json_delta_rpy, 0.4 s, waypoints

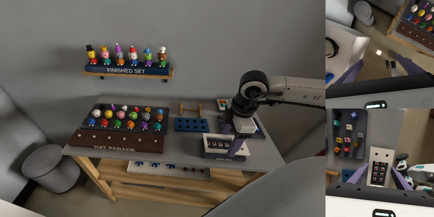R 293 -407 61, -3 -5 -100, -83 56 -1, 84. L 508 302 311, 0 0 -100, 0 -100 0, 128. Base. Head -29 42. Camera 143 -40 516, 65 -36 -67, -48 -88 0

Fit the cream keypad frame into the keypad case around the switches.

{"right": {"position": {"x": 0.0, "y": 0.0, "z": -4.0}, "rotation": {"roll": 0.0, "pitch": 0.2, "yaw": 0.0}, "grip": 0.61}, "left": {"position": {"x": 0.2, "y": 0.0, "z": 0.0}}, "base": {"forward": 0.1, "left": 0.1, "turn_left": 0.0}}
